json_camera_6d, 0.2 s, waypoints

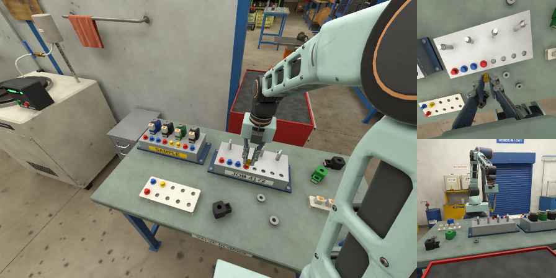R 152 75 623, -1 73 69, 96 20 -20, 14. Base. Head 17 44. Camera 640, 0 -72 -69
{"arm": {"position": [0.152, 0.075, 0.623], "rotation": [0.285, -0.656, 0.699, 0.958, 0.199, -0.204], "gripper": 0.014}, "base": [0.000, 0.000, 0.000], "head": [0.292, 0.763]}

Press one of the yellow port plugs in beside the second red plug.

{"arm": {"position": [0.180, 0.068, 0.634], "rotation": [0.286, -0.659, 0.696, 0.958, 0.196, -0.208], "gripper": 0.007}, "base": [0.000, 0.000, 0.000], "head": [0.292, 0.763]}
